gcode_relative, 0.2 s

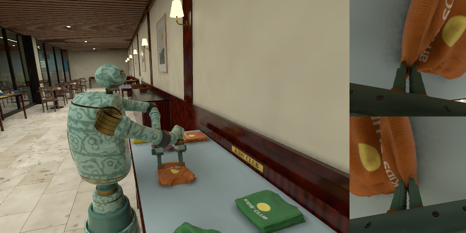R 479 42 40, 1 -28 -96, 0 96 -28, 7. L 335 47 37, 1 -29 -96, 1 -96 29, 8. Base. Camera 125 -1171 659, 25 94 -23, 97 -26 -3

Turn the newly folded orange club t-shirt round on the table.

T1 G91 G1 X0.1 Y13.8 Z-1.9 A1.9 B0.0 C0.0 S6.3
T2 G91 G1 X-0.2 Y12.8 Z-1.7 A1.9 B0.0 C0.0 S6.9
